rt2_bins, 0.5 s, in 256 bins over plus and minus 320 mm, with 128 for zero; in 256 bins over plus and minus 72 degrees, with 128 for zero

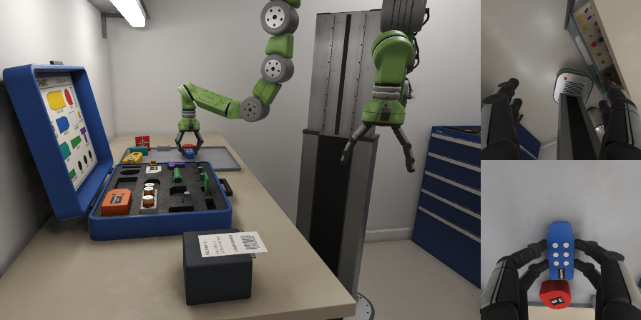R 133 -581 884, -1 0 -100, 76 -66 0, 36, tips 19 -26 147, 18 26 147, -18 27 146, -18 -26 146. L 369 229 1026, 0 0 -100, 19 -98 0, 126, tips 18 74 147, 18 -74 147, -18 -74 147, -18 74 147. Base. Camera 1199 364 1225, -82 -52 -26, -54 84 3

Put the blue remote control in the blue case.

0 148 133 148 128 128 162 212 128 128 128 128 128 128 128 128 128 128 128 128 128 128 128 128 128 128 0 128 128 128 128 128 128 128 128 128 128 128 128 128 128 128
